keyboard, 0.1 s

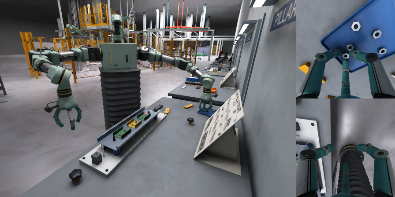R -384 356 632, 0 100 0, -62 0 79, 69, tips 0 -42 147, 37 21 147, -37 21 146. L 467 473 1085, 0 100 0, 67 0 -74, 22, tips 0 19 147, 16 -9 147, -17 -9 147. Base. Camera 492, 0 33 94, 100 -1 0

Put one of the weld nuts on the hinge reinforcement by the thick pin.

R> a1
